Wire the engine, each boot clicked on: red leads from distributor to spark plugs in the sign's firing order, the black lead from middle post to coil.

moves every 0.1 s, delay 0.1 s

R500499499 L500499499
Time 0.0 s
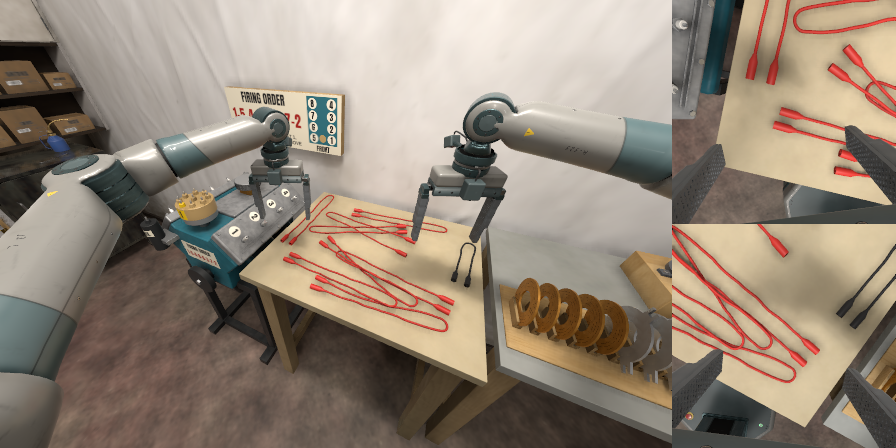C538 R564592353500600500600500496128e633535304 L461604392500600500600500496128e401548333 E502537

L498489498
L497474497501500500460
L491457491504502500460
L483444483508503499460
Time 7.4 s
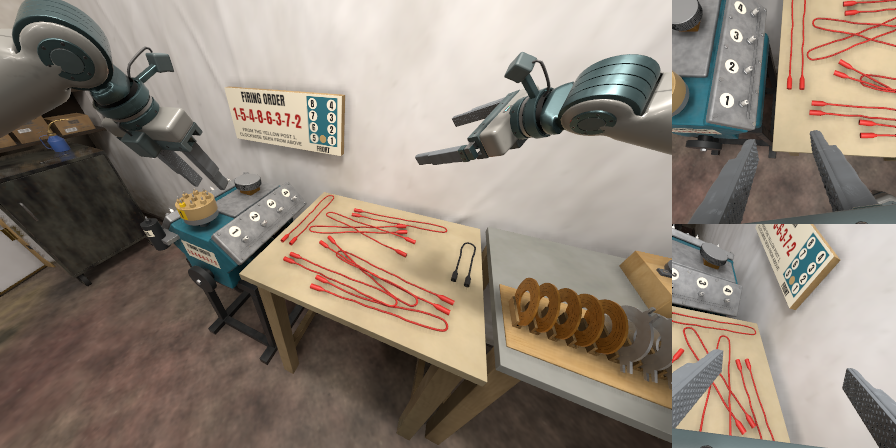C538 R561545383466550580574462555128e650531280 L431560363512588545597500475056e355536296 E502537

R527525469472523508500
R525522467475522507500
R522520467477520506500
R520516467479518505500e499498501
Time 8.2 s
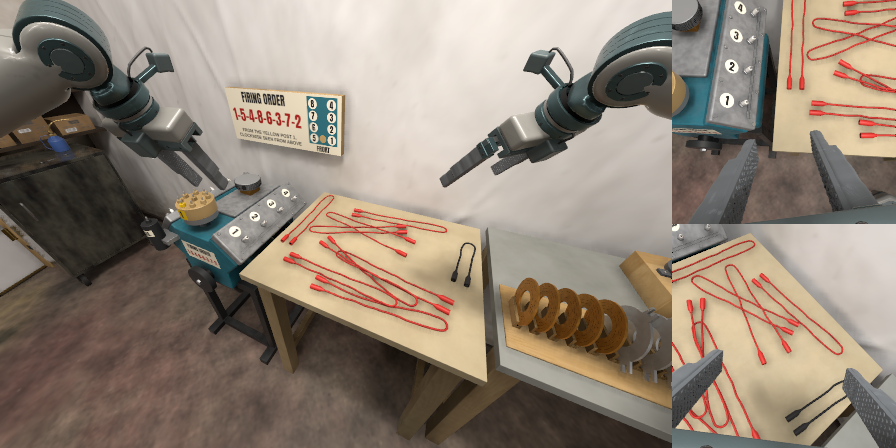C538 R575558366486580558595495530128e650528278 L431560363512588545597500475056e355536296 E502537

R509505479490509501500
R507503482492507501500
R506502487494505500500
R504501491496503500500
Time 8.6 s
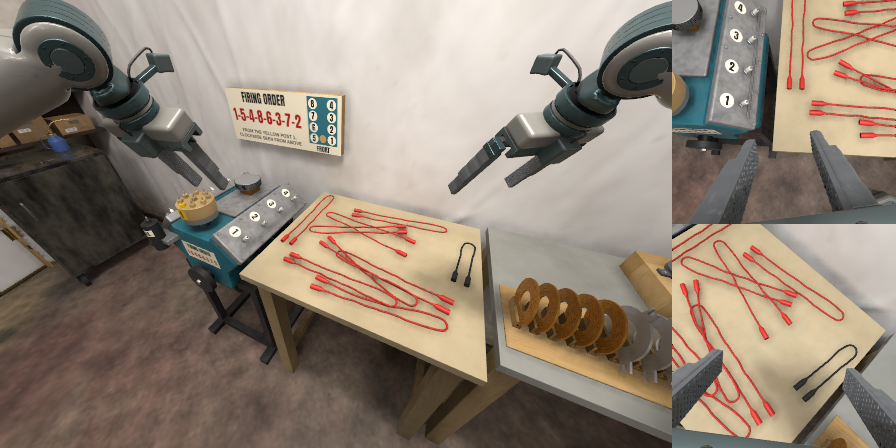C538 R578560359491587549598499520128e650526278 L431560363512588545597500475056e355536296 E502537

hold
hold
hold
hold
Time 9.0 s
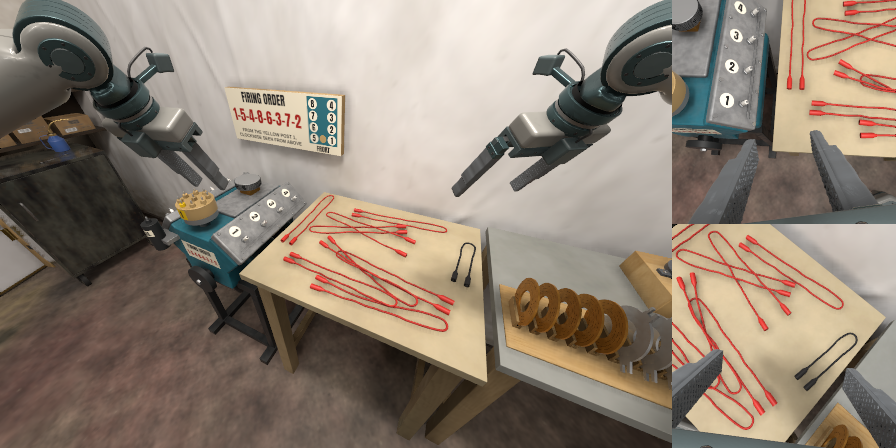C538 R579560357492588546599500517128e650526278 L431560363512588545597500475056e355536296 E502537

hold
hold
R499498497
hold
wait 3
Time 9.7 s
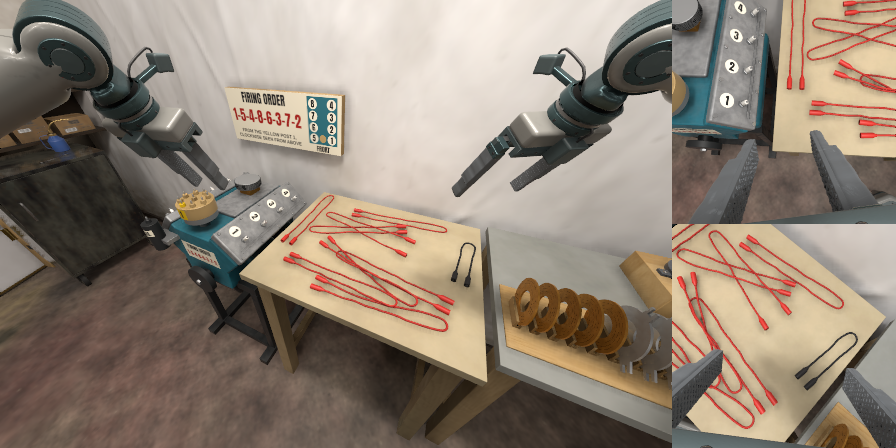C538 R579560357492588546599500517128e650526278 L431560363512588545597500475056e355536296 E502537

E499501
E495506
E490512
E489514
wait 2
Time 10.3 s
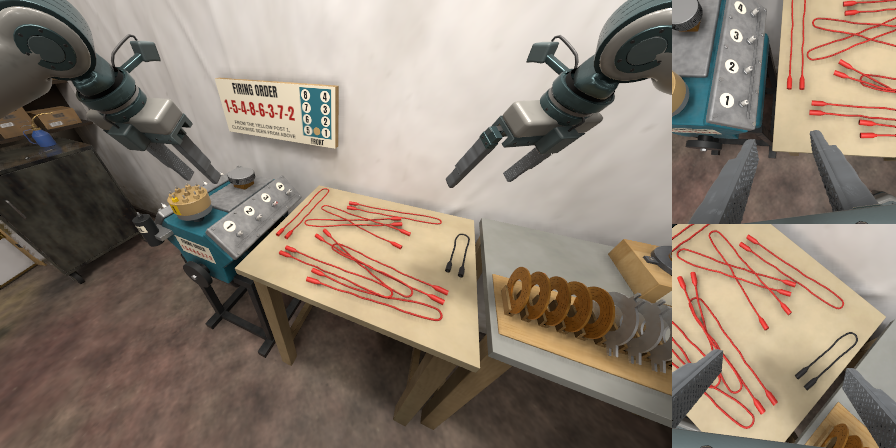C540 R575559360490588546598500520128e648525283 L426559361510588546598500478056e353535291 E500539

hold
hold
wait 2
R500500499499502500460 L501500499499501501500
R501502500496508499460 L505506502495507502500
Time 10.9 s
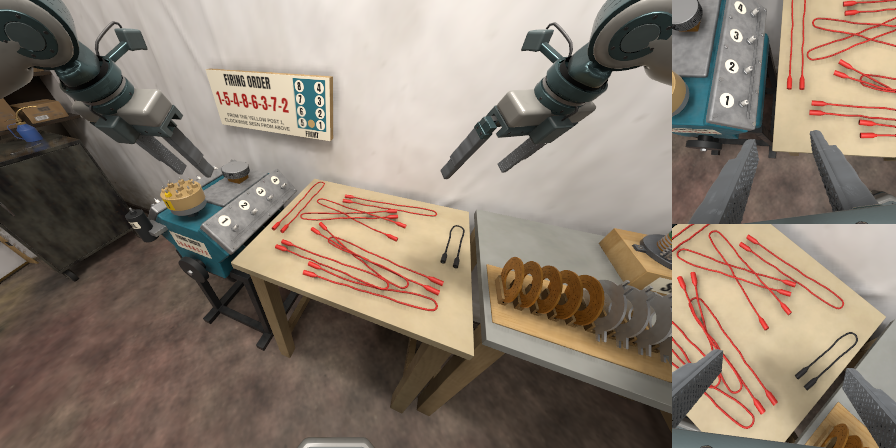C541 R573559361490588546598500521128e648525284 L425559360510588546598500479056e352535290 E500540

R502505501492515499460 L511513505490515503500
R503509503487523499467 L516521509485524506500
R504512504484530500500 L519526511481529508500
R503513504482535501500 L520528512480533511500e536499542
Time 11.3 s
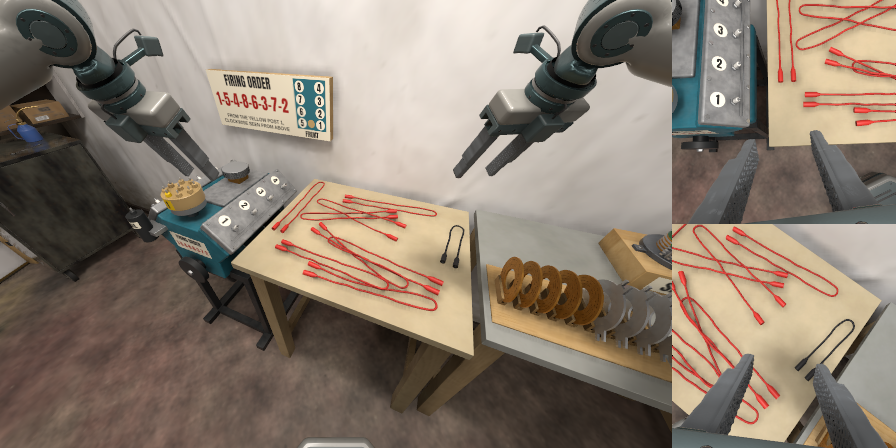C541 R574561362497592539600501505056e642521291 L428563362513593534593501464056e357536297 E500540

R503514503480537502500 L521529512479535513500e542495544
R502513503480538504500 L520529512480536515500e547487543
R501513503481538506500 L519529513482536517500e552476540
R499513503482539509500 L518528515484537519500e557467536
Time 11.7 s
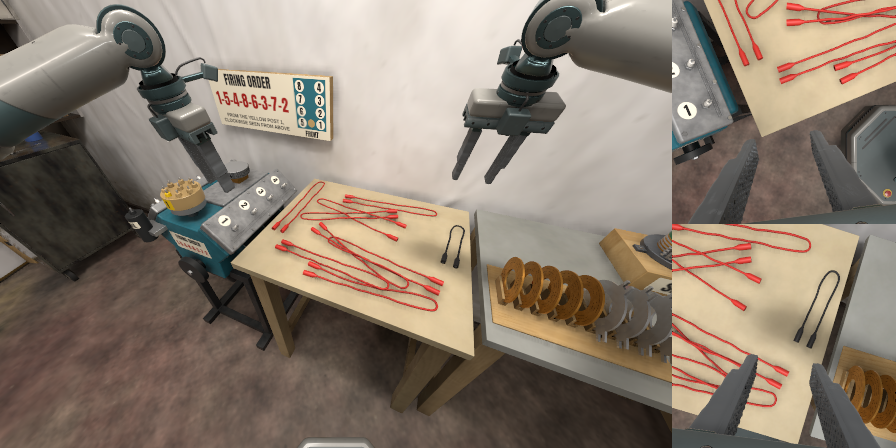C541 R575565363506598517594500466056e634519299 L435572366507599508573500432056e371533310 E500540

R498513503483539511500 L517528516486537521500e561464533
R497513504484539513500 L515526517488537523500e566466532
R496512505485538514500 L515526519490536524500e569472530
R494512507487538516500 L514526521493536525500e569475526
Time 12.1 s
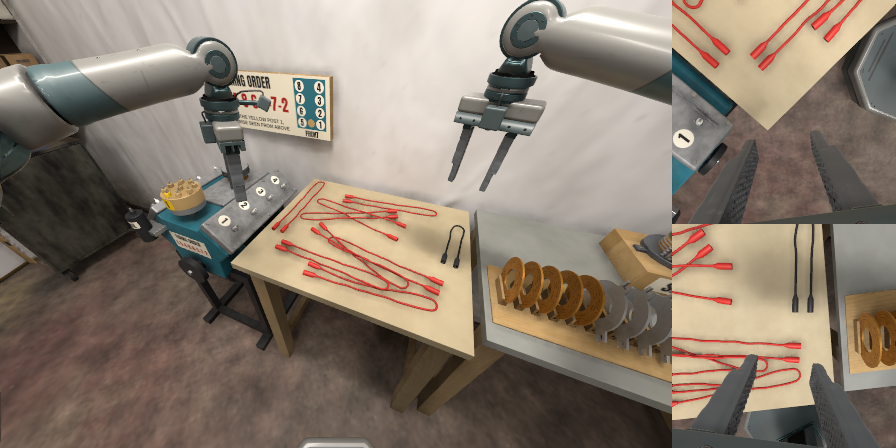C541 R574570364497600498572500430056e631521303 L440582371485599493541500409056e390522320 E500540

R494512508489538517500 L514526522495536525500e567484524
R494511509491539518500 L514526524498537525500e562494522
R493510510493539519500 L515527525500537525500e556503520
R493509511495539520500 L515536526503536525500
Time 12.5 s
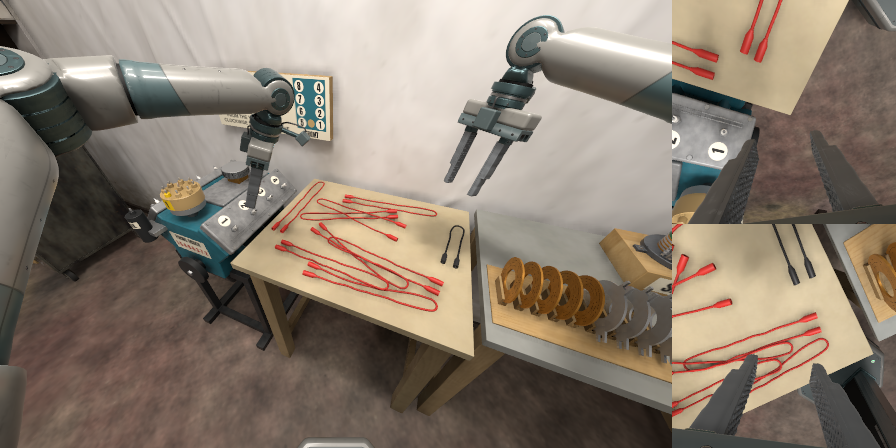C541 R572574367476597491537500407056e634526302 L444590378457590499503500400056e409518327 E500540

R493509513497538521500 L515546525505534525500
R494509514499538521500 L513558521506529521500
R494509514501537520500 L510566516505522516500
R495508514502534518500 L506566510504514510500
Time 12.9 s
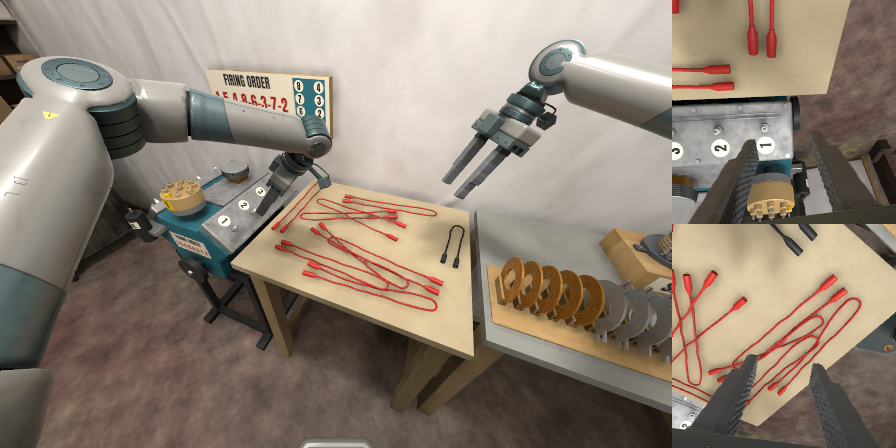C541 R570577371456590500502500400056e640532297 L448602386440578518471500404056e419523331 E500540

R495506512503530516500e523515472 L503561505503508506500
R496504510504524514500e518512477 L501550502
R498502508504519511500e514510481 L499540500
R499501505503513507500 L499525499
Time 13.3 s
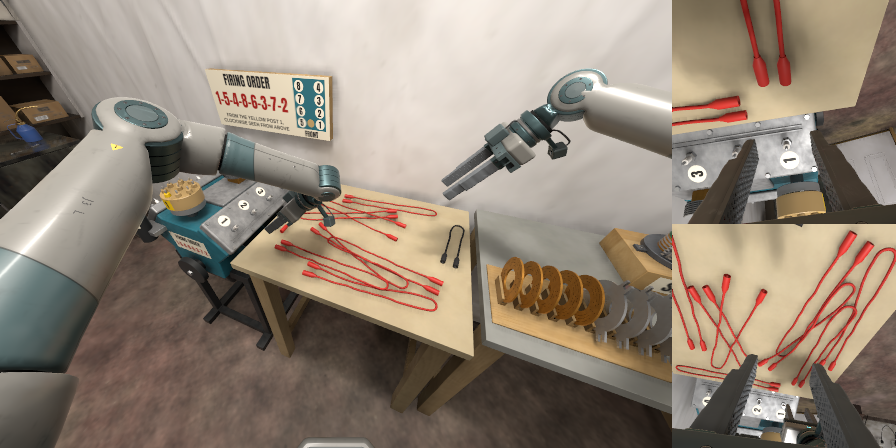C541 R569580375443580521465500406056e649538286 L450623389435571529459500409056e426537336 E500540

L499514499
hold
L499501499500500500500
hold
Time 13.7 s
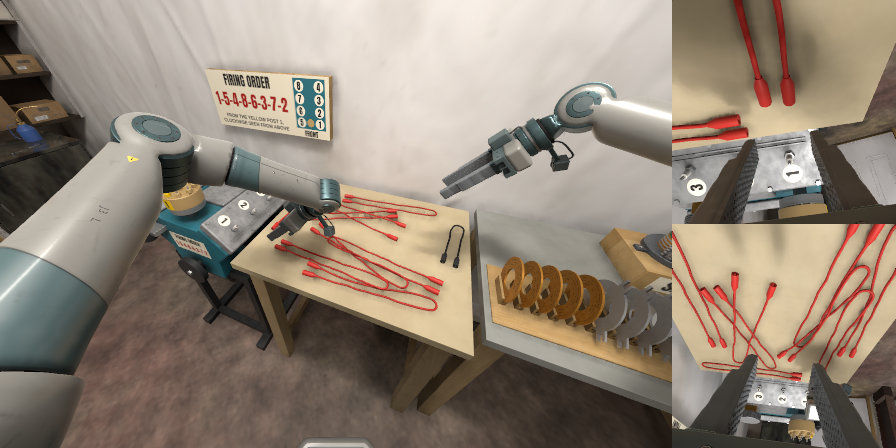C541 R569580377442577527457500410056e651539285 L450628389436571529459500409056e426539336 E500540

hold
hold
hold
R498499499
L498499499
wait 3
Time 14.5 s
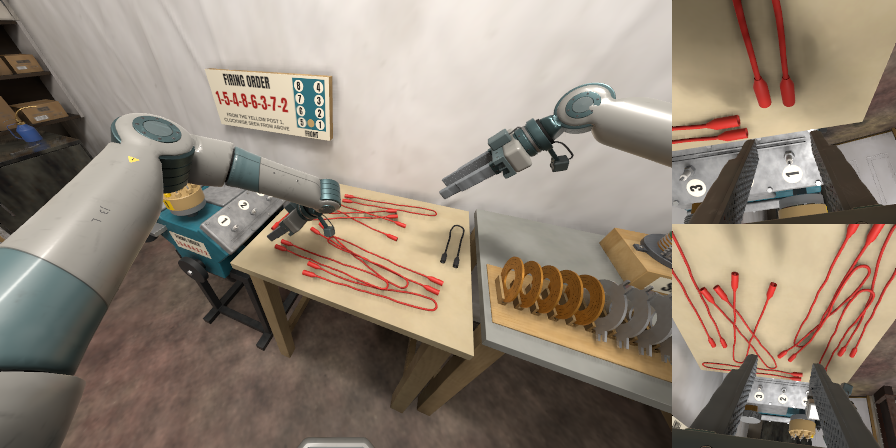C541 R569580377442577527457500410056e651539285 L450628389435571529459500409056e426539336 E500540

hold
L499512491499500498465
L499524484499501496500
L500533483499501496500
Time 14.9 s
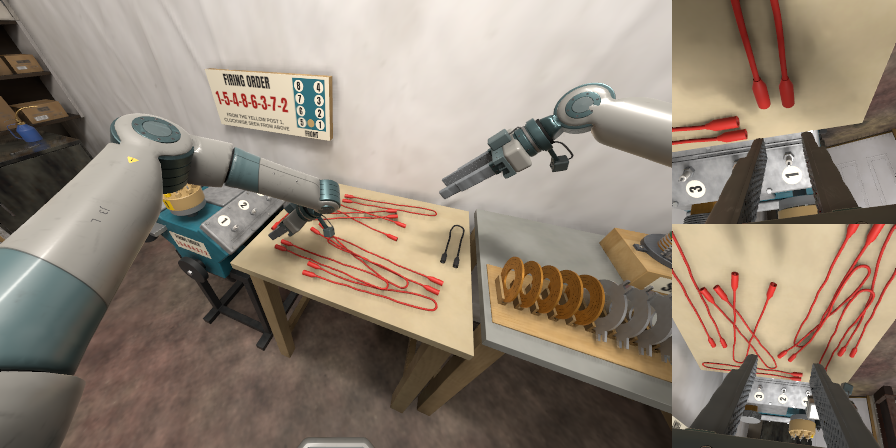C541 R569580377442577527457500410056e650539285 L450631387436572529459500409021e425541336 E500540

R498498499 L501533488
L501528494
L501522497
L500514498
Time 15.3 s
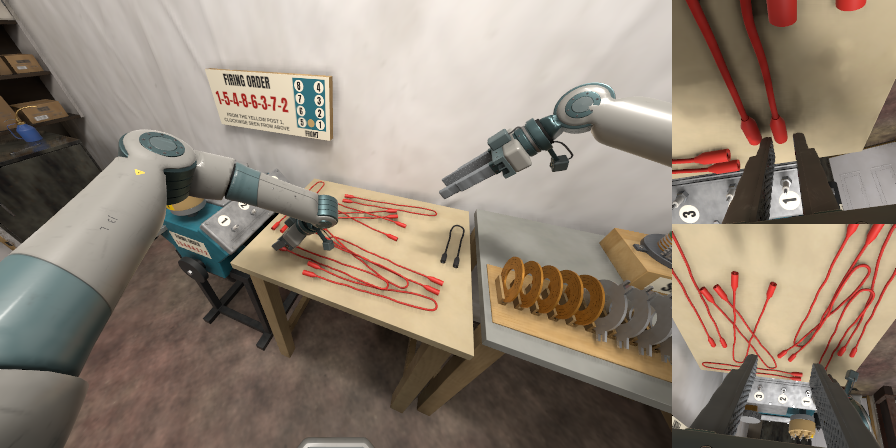C541 R569580377442577527457500410056e651539285 L450640384438573529458500409021e424545337 E500540

L499510498
hold
L499502499500500500479
hold
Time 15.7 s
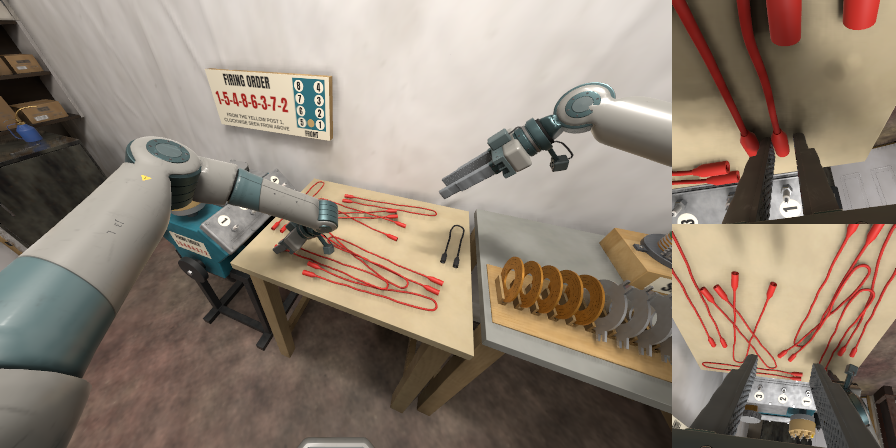C541 R569580377442577527457500410056e650539285 L450643384438573529458500409021e425548337 E500540

hold
hold
L499498499500500499500
L499485498
L498471494500498498500
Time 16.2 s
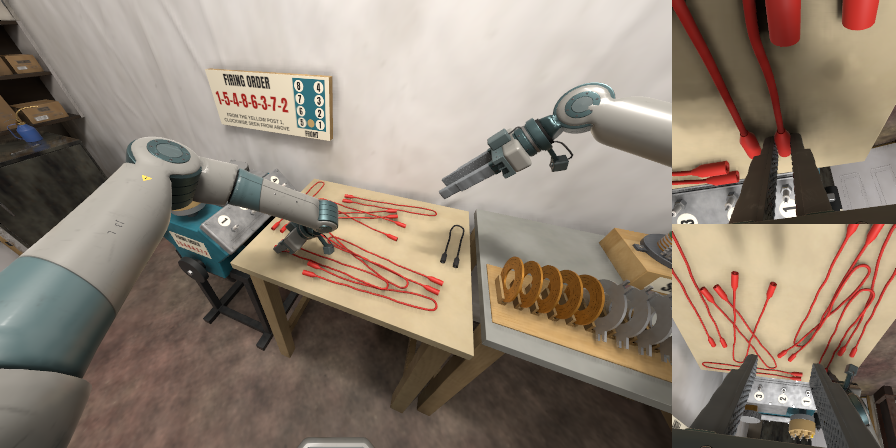C541 R569580377442577527457500410056e650539285 L450643384438573529458500409014e425548337 E500540

L495459480502495494500
L491457462504492490500
L487466448511494487500e449470484
L484477440517497486500e446477482
